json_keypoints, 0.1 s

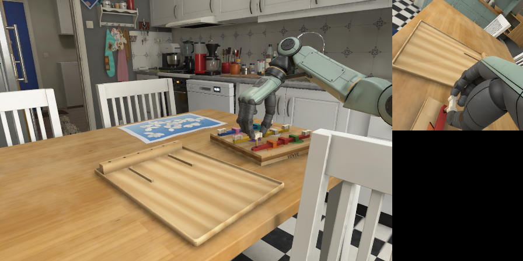R 478 -137 94, 1 3 -100, 71 71 3, 22, tips 19 35 148, 30 81 150, 8 71 148, -13 52 68. Camera 376 633 321, 34 -90 -28, -94 -35 -2
{"arm": {"points": [476.4, -141.1, 213.8, 462.7, -152.2, 93.3, 492.5, -122.3, 94.5], "thumb": [18.8, 34.8, 148.2], "index": [30.5, 80.9, 150.2], "middle": [7.9, 71.3, 148.4], "ring": [-13.4, 52.0, 67.8]}}

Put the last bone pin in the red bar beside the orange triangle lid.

{"arm": {"points": [474.6, -149.3, 213.5, 467.0, -148.9, 93.0, 488.6, -132.2, 94.8], "thumb": [20.8, 43.3, 146.3], "index": [29.4, 72.8, 148.2], "ring": [-13.3, 52.1, 67.8]}}
